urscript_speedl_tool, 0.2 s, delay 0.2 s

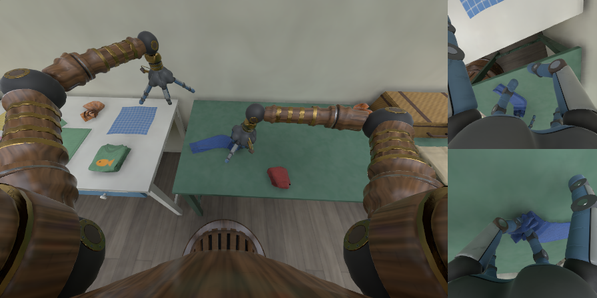R 82 711 497, -17 98 10, -82 -20 53, 3, tips 0 -10 180, 119 0 176, 0 13 181, -124 0 174. L -318 559 719, 0 100 0, -34 0 94, 36, tips 0 28 179, 146 0 157, 0 -28 179, -146 0 157. Base. Head 0 56. Camera 1547, 0 83 55, 100 0 0

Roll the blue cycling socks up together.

speedl(in_tool([0.001, 0.034, -0.041, 0.62, 0.02, -0.04]), a=5) # right
rq_move(255) # right
set_thumb([0.000, 0.000, 0.000]) # right
set_index([-0.007, 0.000, 0.003]) # right
set_middle([0.000, 0.000, 0.000]) # right
set_ring([-0.006, 0.000, -0.005]) # right
speedl(in_tool([0.000, 0.000, 0.000, 0.00, 0.00, 0.00]), a=5) # left
rq_move(208) # left
set_thumb([0.000, 0.000, 0.000]) # left
set_index([0.000, 0.000, 0.000]) # left
set_middle([0.000, 0.000, 0.000]) # left
set_ring([0.000, 0.000, 0.000]) # left
set_base([0.000, 0.000, 0.00])
set_head([0.00, 0.00])
